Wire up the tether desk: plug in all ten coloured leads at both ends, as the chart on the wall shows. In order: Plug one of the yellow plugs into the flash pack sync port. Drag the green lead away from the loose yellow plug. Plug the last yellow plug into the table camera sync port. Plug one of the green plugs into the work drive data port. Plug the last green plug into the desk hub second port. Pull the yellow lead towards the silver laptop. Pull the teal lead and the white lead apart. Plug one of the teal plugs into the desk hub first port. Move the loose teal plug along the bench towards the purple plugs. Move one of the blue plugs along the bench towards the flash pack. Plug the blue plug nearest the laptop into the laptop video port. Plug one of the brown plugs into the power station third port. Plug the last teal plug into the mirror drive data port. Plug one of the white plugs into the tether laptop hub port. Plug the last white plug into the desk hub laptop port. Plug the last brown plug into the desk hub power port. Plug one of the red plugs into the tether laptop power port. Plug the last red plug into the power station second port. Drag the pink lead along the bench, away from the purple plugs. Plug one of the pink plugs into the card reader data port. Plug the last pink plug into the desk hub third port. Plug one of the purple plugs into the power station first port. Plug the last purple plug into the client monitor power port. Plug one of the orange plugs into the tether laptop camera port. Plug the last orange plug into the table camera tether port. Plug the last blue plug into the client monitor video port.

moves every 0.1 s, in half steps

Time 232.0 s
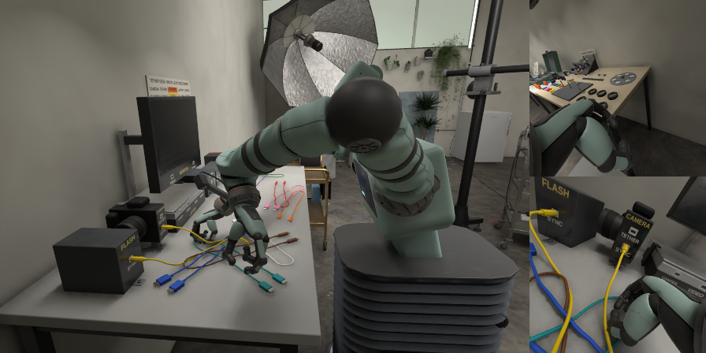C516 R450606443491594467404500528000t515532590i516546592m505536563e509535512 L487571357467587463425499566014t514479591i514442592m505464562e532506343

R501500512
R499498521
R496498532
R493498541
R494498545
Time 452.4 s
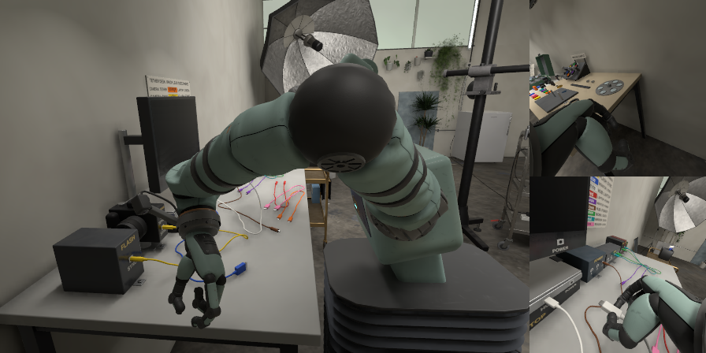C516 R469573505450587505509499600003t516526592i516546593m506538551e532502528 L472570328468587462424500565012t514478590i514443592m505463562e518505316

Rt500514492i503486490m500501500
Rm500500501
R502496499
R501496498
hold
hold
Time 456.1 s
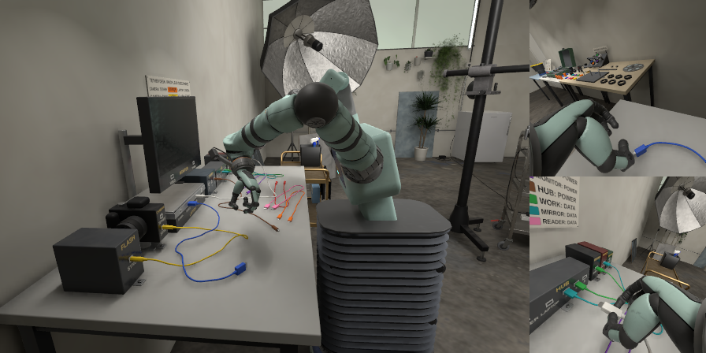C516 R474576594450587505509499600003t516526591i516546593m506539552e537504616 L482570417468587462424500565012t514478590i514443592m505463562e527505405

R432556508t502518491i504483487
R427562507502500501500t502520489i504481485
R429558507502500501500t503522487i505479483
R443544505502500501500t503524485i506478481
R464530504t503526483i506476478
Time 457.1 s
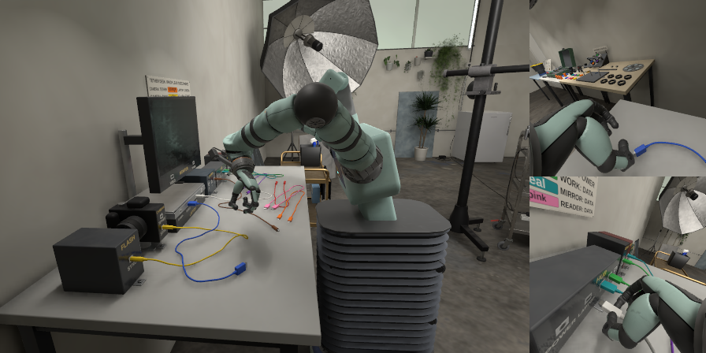C516 R451595597451587508510497599003t517527591i515546593m506538552e520518607 L482570417468587462424500565012t514478590i514443592m505463562e528505405

Ri503486490
Rm500500501
hold
hold
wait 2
R502498501
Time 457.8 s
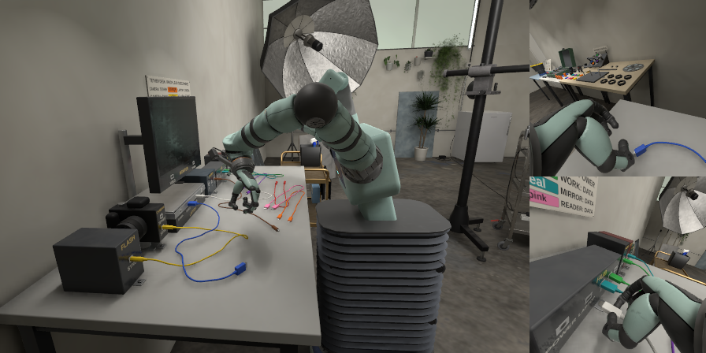C516 R451595597451587508510497599003t516526592i516546593m506538552e520518607 L482570417468587462424500565012t514478590i514443592m505463562e527505405

hold
R502496501
R502496501
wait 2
R494496502501504496500
R488496501500510492500
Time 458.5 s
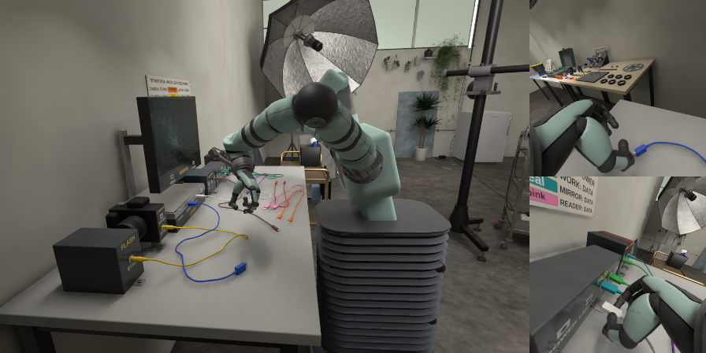C516 R450595597453588509512496599003t516526592i516546593m506538552e519518607 L482570417468587462424500565012t514478590i514443592m505463562e527505405

R485498500499510490500
R487498499499508490500t501517491i503484488
R492496500499506496500t502519489i504482486
R494496500i504482487
R494496502500502500500t501516491i503484489
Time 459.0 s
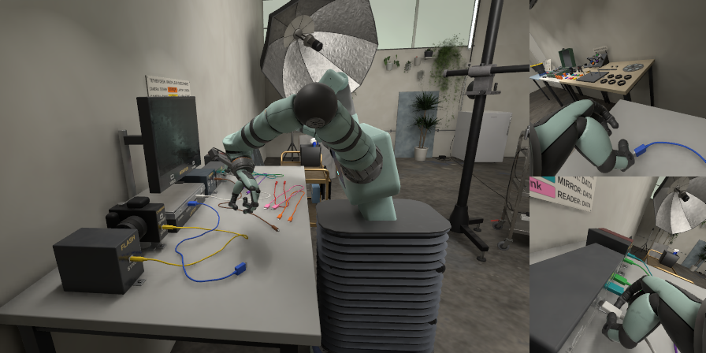C516 R447595597458590511518496598003t517526592i515546593m506538552e516520603 L482570417468587462424500565012t514478590i514443592m505463562e528505405

R492496502498504501500t501514493i503486491
R490496501496508501500
R487496499496510501500t502517491i504484488
R488498501498508501500t502519489i504482486
Rt503522487i505480484
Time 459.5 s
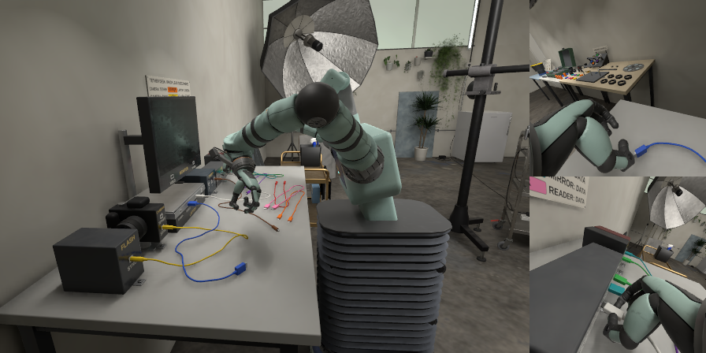C516 R446595597459590512525498597003t514526591i515546593m506538552e515521600 L483570417468587462424500565012t514478590i514443592m505463562e527505405

Rt504524486i506478482
Rt505525484i506477480
R493498504500498500500t505526483i507476478
R493500504504490499500
R493500506506484500500
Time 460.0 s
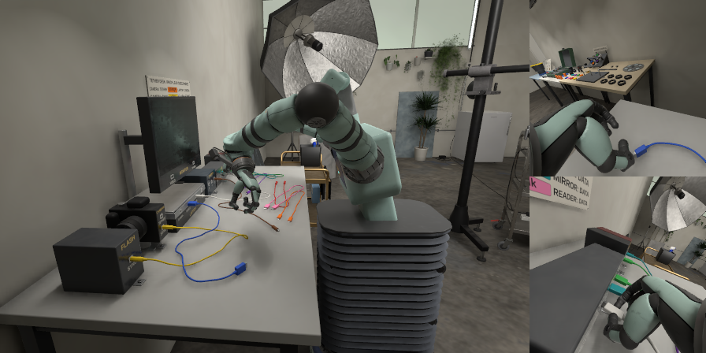C516 R446595597459590512520496598003t515526591i515546593m506538552e515521601 L483570417468587462424500565012t514478590i514443592m505463562e527505405

R493500506508480500500
R493500506508482500500
R489500505502492499500
R486500502498500499500
R486498502498502501500t504526482i506476478
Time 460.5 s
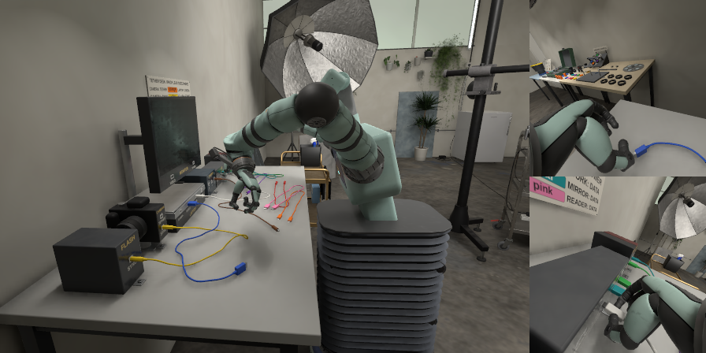C516 R445595598458590511513494599003t513527591i515546593m506538552e516521602 L483570417468587462424500565012t514478590i514443592m505463562e527505405

hold
hold
hold
hold
Rt507523485
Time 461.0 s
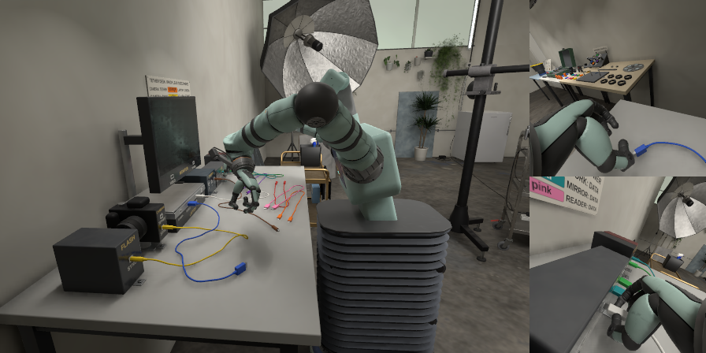C516 R445595598458590511513494599001t510529589i515546593m506538552e515521602 L482570418468587462424500565012t514478590i514443592m505463562e527505405

hold
hold
R499496498
R507496496
R520496497
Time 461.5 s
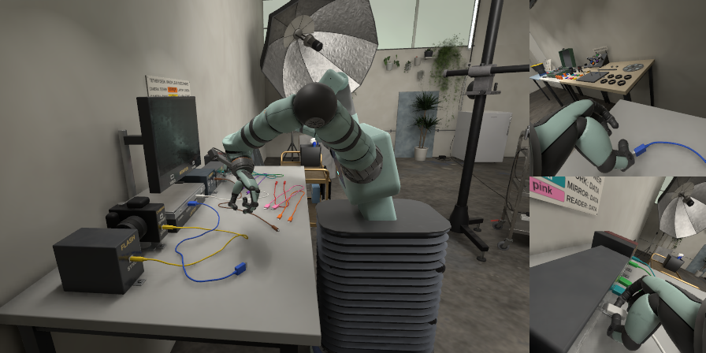C516 R446596598458590511513494599001t511529590i516546593m506538552e516521602 L482571417468587462424500565012t514478590i514443592m505463562e527505405

R530494496
R529496499t507520489i505479482
Rt507519489i505479483
R504498501t507518490
Rt506515493i504483487m500500499
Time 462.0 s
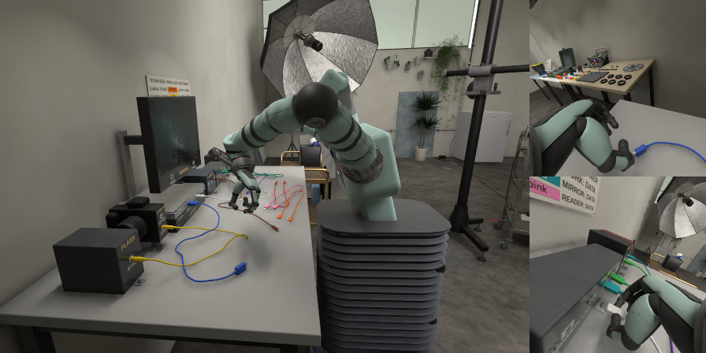C516 R450595597458590511513494599002t512528590i515546593m506538552e518519604 L482570417468587462424500565012t514478590i514443592m505463562e527505405

Rt505512495i503486490
Rm500499500
Rm500500501
hold
R501496502501502498500
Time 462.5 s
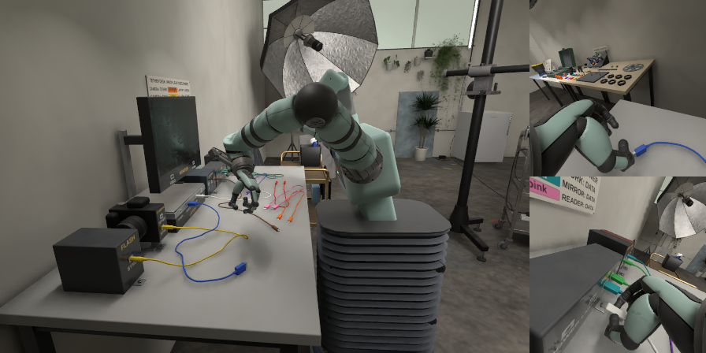C516 R450595597458590511513494599003t513527591i516546593m506538552e518519604 L482570417468587462424500565012t514478590i514443592m505463562e528505405

R494496502501506496500
R487496499498510494500
R485494500498510492500
R488494501500508492500t503515493i503485489
R492496502t504517491i504483487
